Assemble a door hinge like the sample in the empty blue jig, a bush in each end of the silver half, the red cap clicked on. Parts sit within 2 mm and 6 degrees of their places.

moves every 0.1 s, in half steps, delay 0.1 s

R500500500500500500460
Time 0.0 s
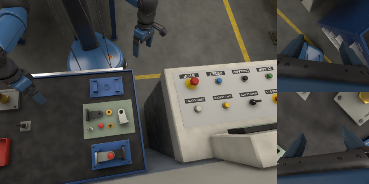C573 R406660292506596474415519549094e385631380 L520665358503596472436480426094e483636441

R500490500498496501460 L500488500499500498500
R498474499494492507460 L502468501498502493500
R499460498490486512500 L502444499495502488500
R498450493485480515460 L505422497495504482500
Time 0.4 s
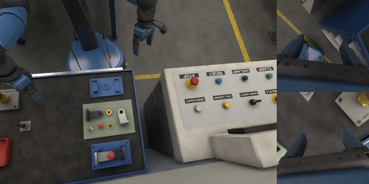C573 R406657292505596472413518546089e386631380 L520662358505596471435481427094e483636441

R500456485483476516460 L509418498492504477500
R500472477483476516472 L514428496491504473500
R500480469481476515500 L518440495489504472500
R502482463477476514500 L521448493487502471500
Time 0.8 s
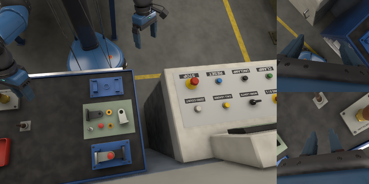C573 R406648288499591460404510526032e387631379 L523644357523590464429490430094e483636439

R505482462478476512500 L521458493487502471500
R505478462478478512500 L519468493489502474500
R505478460476478510500 L516478496489500478500
R505484462475478507500 L511490497492498485500
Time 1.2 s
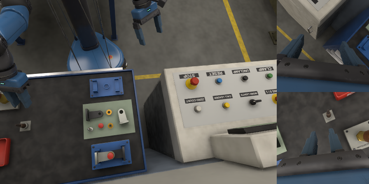C573 R407644279499583444400504507032e387631380 L527635355540580456427498431094e482636441

R503490468480482505500 L505496497494500490500
R502494478485488502500
R501496488491494502500
hold
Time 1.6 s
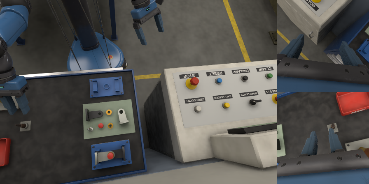C573 R407642273504575434400500495032e386632381 L528634355544576453427500431094e480636444

hold
R500500500
B502503500
B507511500
B514521500
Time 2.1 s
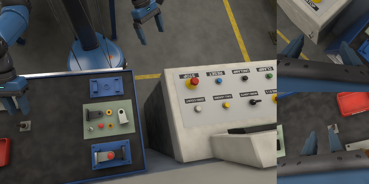C573 R408642272504575433400500494032e387632381 L528634355545576453427500431094e481636443

B521530499
B527538499
B530544500
B532547500
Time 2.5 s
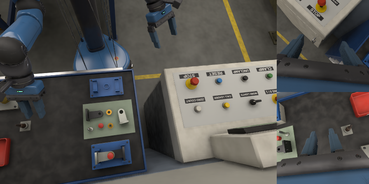C573 R425642269504575433400500495032e401632378 L546634351544576453427500431094e496636440

B533547499
B531545499
B528541500
B524535500
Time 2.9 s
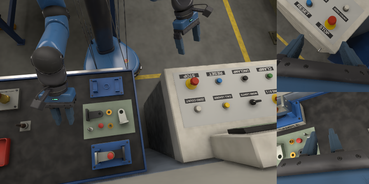C573 R447642264503575434400500495032e426632373 L568634347544577453427500432094e521636435

B519527499
B512517499
B505507500
hold
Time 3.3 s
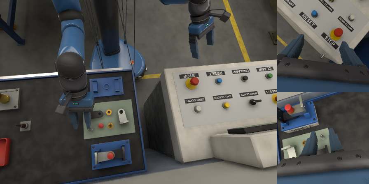C573 R463642261503575434400499495032e441632370 L584635343544577453427500432094e535636432

hold
hold
hold
hold
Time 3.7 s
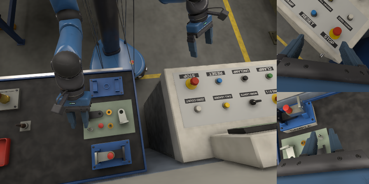C573 R461642262504575433400500495032e441632370 L581634344544576453427500432094e535636432

hold
hold
hold
hold
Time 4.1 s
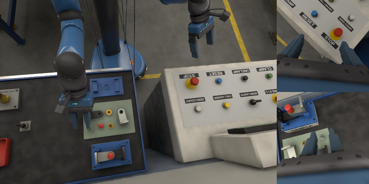C573 R462642261503575433400500495032e441632370 L583634344544577453427500432094e536636432

hold
R502490501e500492500 L502492501e500490500
R502474501e500476500 L502476501e500476500
R502460501e501462498 L502460501e501464498
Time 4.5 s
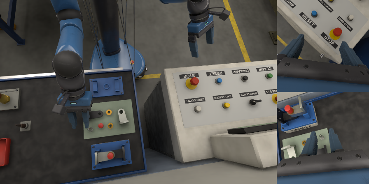C573 R462640261503575433400500495032e441631370 L583633344544576453427500432094e535636432

R500454500e501458498 L500454500e501458496
R498456501e501458498 L498456501e501458498
R498466501e499460502 L498464501e499460504
R500482500e499476504 L500482500e498474506
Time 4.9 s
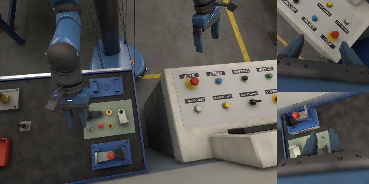C573 R462630261503575433400500495032e441622370 L583623344544576453427500432094e536627432

hold
hold
hold
hold
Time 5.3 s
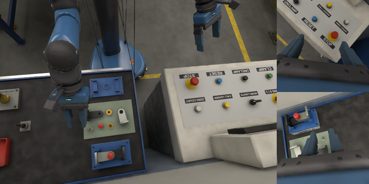C573 R462629261503575433400500495032e441619370 L583622344544576453427500432094e535624433

R502516499
R505536497
R509556496
R514570496500498500500
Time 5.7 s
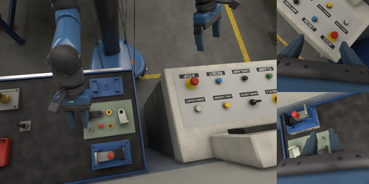C573 R463635261503575433400500495032e441620371 L583622344544576453427500432094e535624432

R514572496
R512566495
R508558494
R502550492
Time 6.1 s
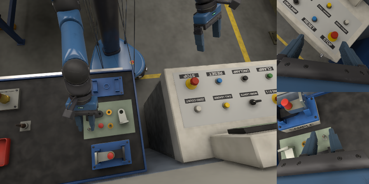C573 R465650259504575434400500494032e441620374 L583622344544576453427500432094e535624432

R500542494
R500532494
R499520496
R498510499
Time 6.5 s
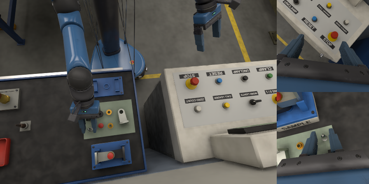C573 R466659258504575434400500494032e441620373 L583622344544576453427500432094e535624432

hold
hold
R500498500500500500468
hold
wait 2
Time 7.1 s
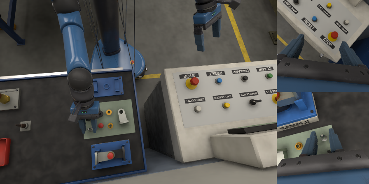C573 R465660258504575434400500494032e441620373 L583622344544576453427500432094e535624432

hold
hold
hold
hold
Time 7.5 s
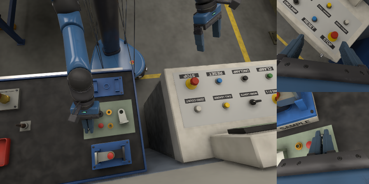C573 R465660258504575434400500494009e441620373 L583622344544576453427500432094e535624432

R500478500
R503456505
R507448527500506500500
R514450554500512500500
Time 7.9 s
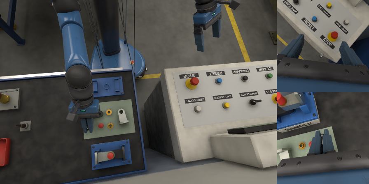C573 R466655258504575433400500494009e441620373 L583622344544576453427500432094e535624432

R520468576500516500500
R525488590500520500500
R525498596500520500500
R525500596500518500500
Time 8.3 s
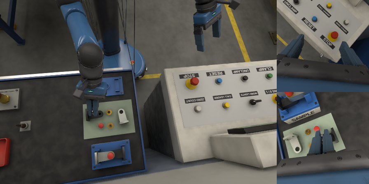C573 R470648276495574433400500508009e440623384 L583622344544576453427500432094e535624432

R525502596500518500500
R526504594500520500500
R525516588500518500500
R522528579502516501500
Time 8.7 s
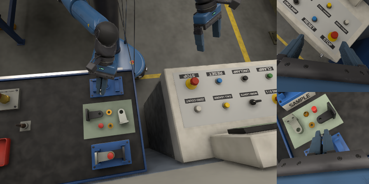C573 R476648297485574434402500522009e436624395 L583622344544576453427500432094e535624432

R513534551502510501500
R506534522500506500500
R502522507
hold
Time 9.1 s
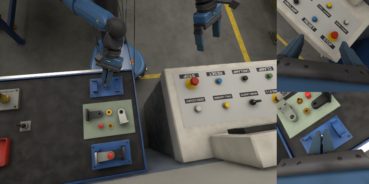C573 R478655306481574436404500528009e433624399 L583622344544576453427500432094e535624432

hold
hold
hold
hold
hold
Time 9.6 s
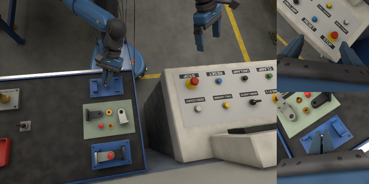C573 R478655306481574436404500529009e433624399 L583622344544576453427500432094e535624432

hold
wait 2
R498500499
R496504499
R498508499
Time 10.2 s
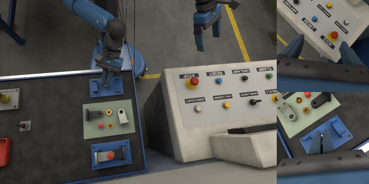C573 R478656306481574436404500529009e433624399 L583622344544576453427500432094e535624432

R500510500
R500510500
R500510500
R500506500
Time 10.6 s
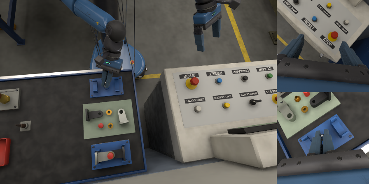C573 R478658306481574436404500529009e433624399 L583622344544576453427500432094e535624432

hold
hold
R499502502500500500515
hold
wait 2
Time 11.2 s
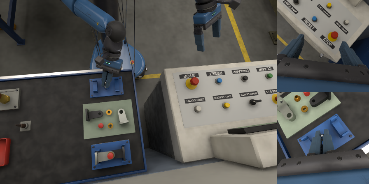C573 R478658306481574435404500529009e433624400 L583622344544576453427500432094e535624432

hold
R500498500
R501486502
R504466509
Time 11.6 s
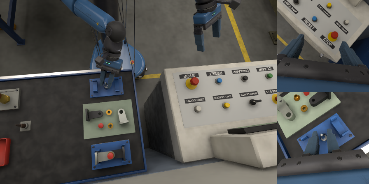C573 R478659306481574436404500529024e432624400 L583622344544576453427500432094e535624432

R503450505496508491540
R496442491489524478540
R491452473482540466540
R488474461477550456540
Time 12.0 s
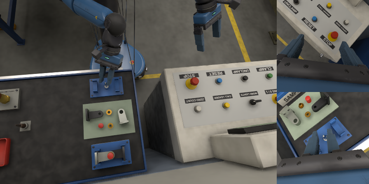C573 R478650307481574435406506533024e433624399 L583622344544576453427500432094e535624432

R487490457476556452534
R487496459477558450500
R485496458477558450500
R484498462478560450500
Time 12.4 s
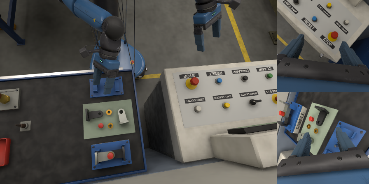C573 R475645297479568430439546564066e436624396 L583622344544576453427500432094e535624432

R485498463478560452500
R485500465477560454500
R487498465477562454500
R486498467479564455500
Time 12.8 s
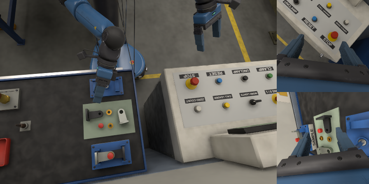C573 R472645289471566430494571570066e440624390 L583622344544576453427500432094e535624432

R484500467479564457500
R486500469476564458500
R485500471476566460500
R487500473475566462500
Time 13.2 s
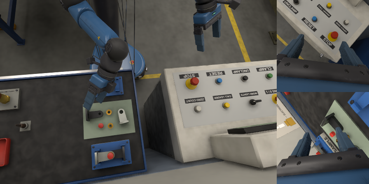C573 R469645281460566436549574546066e446622382 L583622344544576453427500432094e535624432

R487502478475566464500
R488504482476568466500
R490504485474568466500
R491506487474568468500
